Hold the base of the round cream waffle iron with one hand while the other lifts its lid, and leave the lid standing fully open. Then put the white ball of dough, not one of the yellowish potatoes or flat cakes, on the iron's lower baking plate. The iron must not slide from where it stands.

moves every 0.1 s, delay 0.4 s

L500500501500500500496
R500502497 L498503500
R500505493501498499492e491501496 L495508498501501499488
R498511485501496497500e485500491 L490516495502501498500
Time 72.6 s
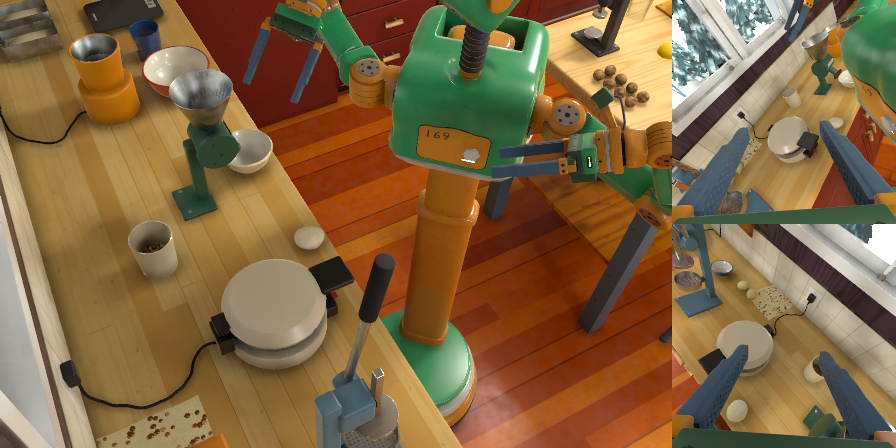C551 R472691479462562432408482534080e493694550 L565690433409536520534539586080e641712434

R497517475502495496491 L483524492503501497486
R496522467502493495500 L477532491504502496500
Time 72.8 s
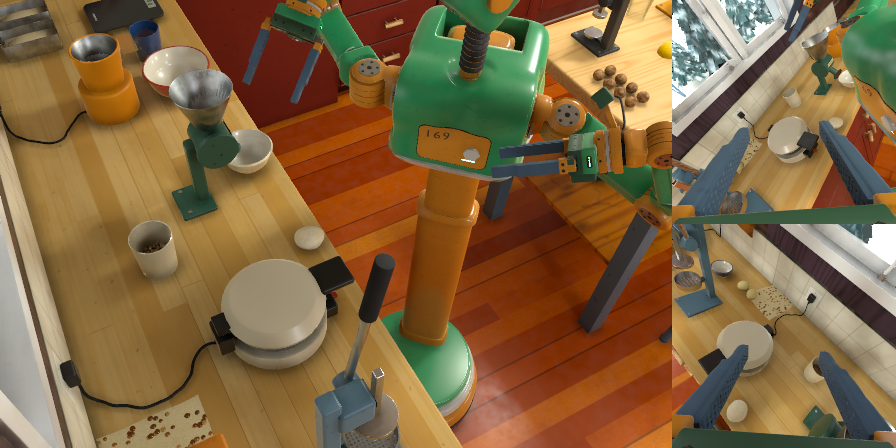C551 R472691479462562432408482534080e493694550 L565690433409536520534539586076e641712434

R497526462502492494490 L474538490505502496487
R499530460502492494500 L473541490505502495500
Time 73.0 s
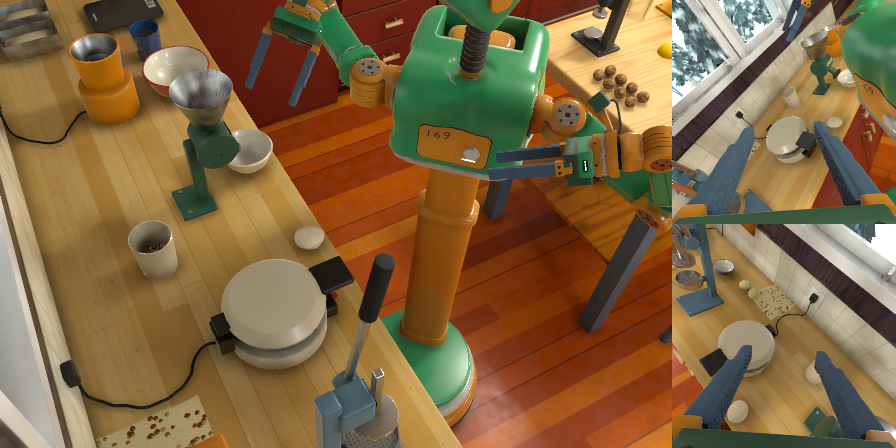C551 R472693477464563432407483532072e492694549 L564692433409536521535537586067e640713434

R501532461501492494488 L473542492505501495487
R503534464500491495500 L474543494505501496500
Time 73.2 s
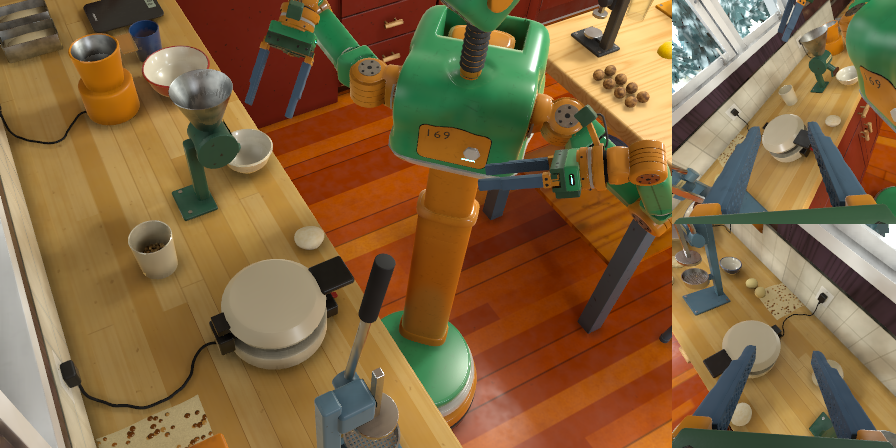C551 R471697470469566431405485528063e488694547 L559698431410538523537534587053e638716433

R504536468499492496489 L475543495504500496487
R505538471498492496500 L475544496504499496500
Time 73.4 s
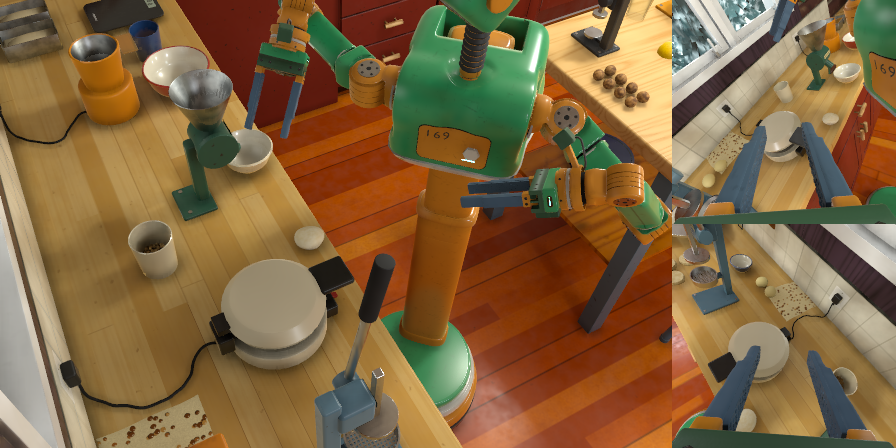C551 R470703462477569431403489522053e483694543 L553707429412539527539529587040e635719432

R506540474497492496487 L475544497504499496494
R508542479497491498500 L475544498504499496500
